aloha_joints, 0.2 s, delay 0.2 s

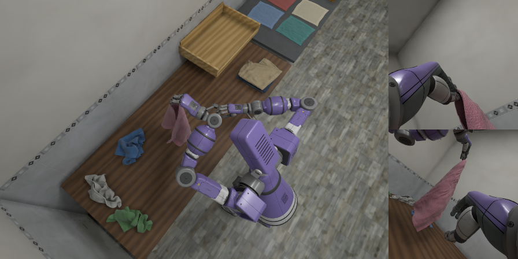R joints 99 98 -83 138 90 1 -6, 439 -198 283, 54 45 -70, 54 45 71, 40, tips 15 19 124, 21 74 125, 4 75 125, -12 75 122. L joints 135 20 -65 100 14 -96 63, 598 42 622, 85 15 -50, -49 -9 -86, 0, tips 16 -38 125, 21 -49 125, 6 -45 124, -12 -47 122. Torso joints 424. Base. Camera 178 460 1583, 24 -33 -91, -79 -61 2
[2.354, 0.342, -1.138, 1.737, 0.246, -1.668, 1.097, 0.00, 0.016, -0.038, 0.125, 0.021, -0.049, 0.125, 0.006, -0.045, 0.124, -0.012, -0.047, 0.122, 1.730, 1.718, -1.455, 2.407, 1.567, 0.021, -0.108, 0.42, 0.015, 0.019, 0.124, 0.021, 0.074, 0.125, 0.004, 0.075, 0.125, -0.012, 0.075, 0.122, 0.424, 0.000, 0.000, 0.000]

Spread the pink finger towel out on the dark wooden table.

[2.353, 0.343, -1.138, 1.738, 0.246, -1.668, 1.098, 0.01, 0.019, -0.071, 0.109, 0.019, -0.029, 0.116, 0.005, -0.038, 0.121, -0.012, -0.047, 0.122, 1.730, 1.717, -1.455, 2.407, 1.584, 0.020, -0.126, 0.42, 0.015, 0.019, 0.124, 0.021, 0.074, 0.125, 0.004, 0.075, 0.125, -0.012, 0.075, 0.122, 0.424, 0.004, -0.059, 0.000]
